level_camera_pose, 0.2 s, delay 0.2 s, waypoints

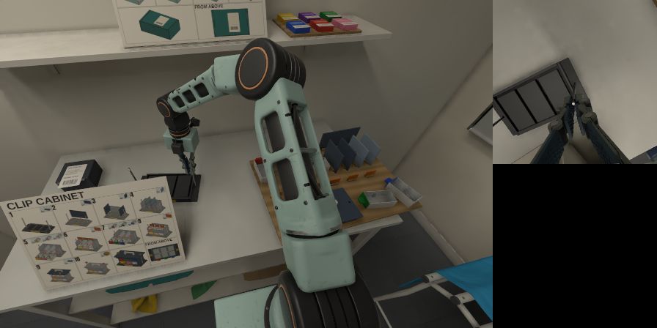R -213 608 533, -2 100 0, 99 2 -16, 6. Base. Head -12 47. Camera 739, 0 73 68, 100 0 0
R447652383498600500599502484006 B500500500 E500500

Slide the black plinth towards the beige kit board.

R458651383500600500600500490000
